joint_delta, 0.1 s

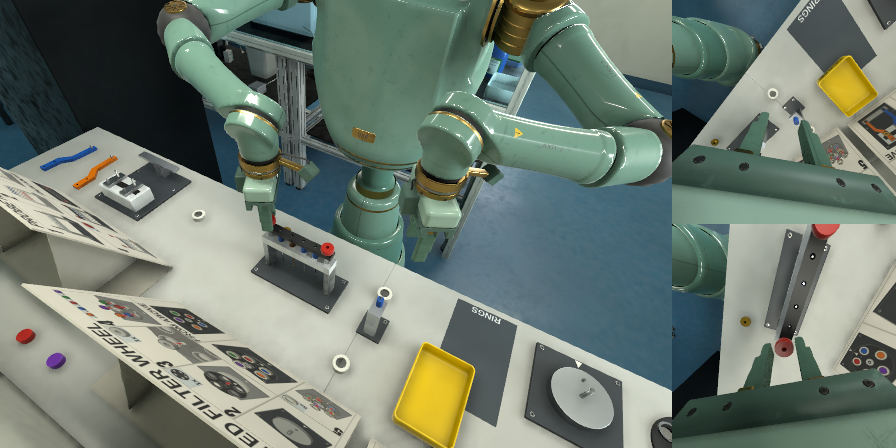R joints 81 17 -94 87 111 -99 161, 454 -46 154, -1 0 -100, 87 50 -1, 31. L joints 67 50 -67 114 118 -122 -138, 411 231 212, 1 0 -100, 86 51 1, 42. Torso joints 484. Base. Camera 809 280 642, -61 -31 -73, -50 87 5

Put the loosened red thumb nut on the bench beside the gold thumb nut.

R487501519500494482333469 B500500500
